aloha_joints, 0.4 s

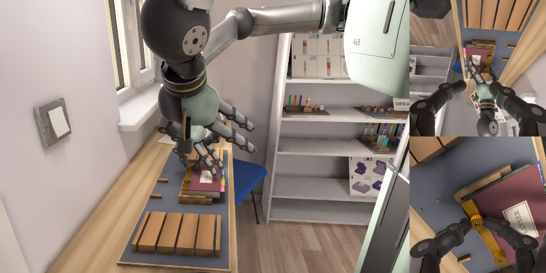R joints 87 11 -111 75 -68 3 -1, 568 -47 73, 0 1 -100, -91 41 0, 13, tips 0 -17 144, 23 96 135, 0 14 145, -23 95 136. L joints 99 62 -98 103 -64 30 -42, 522 215 272, -1 -57 -82, 100 -2 0, 30, tips 0 25 145, 23 -103 129, 0 -23 146, -23 -102 129. Torso joints 858. Base. Camera 473 642 455, 7 -92 -38, -100 -7 0
[1.736, 1.075, -1.719, 1.805, -1.110, 0.517, -0.737, 0.24, 0.000, 0.025, 0.145, 0.023, -0.103, 0.129, 0.000, -0.023, 0.146, -0.023, -0.102, 0.129, 1.523, 0.186, -1.930, 1.306, -1.193, 0.047, -0.012, 0.10, 0.000, -0.017, 0.144, 0.023, 0.096, 0.135, 0.000, 0.014, 0.145, -0.023, 0.095, 0.136, 0.858, 0.000, 0.000, 0.000]

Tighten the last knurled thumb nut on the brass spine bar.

[1.738, 1.075, -1.718, 1.806, -1.112, 0.519, -0.736, 0.24, 0.000, 0.025, 0.145, 0.023, -0.103, 0.129, 0.000, -0.023, 0.146, -0.023, -0.102, 0.129, 1.493, 0.194, -1.870, 1.294, -1.240, 0.008, 0.381, 0.12, 0.000, -0.018, 0.144, 0.023, 0.098, 0.133, 0.000, 0.015, 0.145, -0.023, 0.099, 0.133, 0.856, 0.000, 0.000, 0.000]
